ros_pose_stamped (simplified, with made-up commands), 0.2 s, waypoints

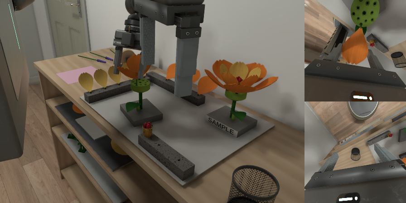R 343 -218 1243, 0 0 -100, 0 100 0, 110. L 404 170 1087, -28 -26 -92, 67 -74 0, 74. Base. Camera 201 -524 1371, 33 82 -47, 93 -37 1
right_pose: {position: {x: 0.3426, y: -0.2176, z: 1.2428}, orientation: {x: 0.000, y: 1.000, z: 0.001, w: 0.001}}
right_gripper: {position: 0.1100}
left_pose: {position: {x: 0.4038, y: 0.1701, z: 1.0866}, orientation: {x: 0.915, y: 0.354, z: -0.182, w: 0.070}}
left_gripper: {position: 0.0739}
base: {forward: 0.0000, left: 0.0000, turn_left: 0.000}

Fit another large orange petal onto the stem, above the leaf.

right_pose: {position: {x: 0.3427, y: -0.2174, z: 1.2429}, orientation: {x: 0.000, y: 1.000, z: 0.001, w: 0.001}}
left_pose: {position: {x: 0.4039, y: 0.1701, z: 1.0864}, orientation: {x: 0.915, y: 0.354, z: -0.181, w: 0.070}}
left_gripper: {position: 0.0939}
base: {forward: 0.0000, left: 0.0000, turn_left: 0.001}
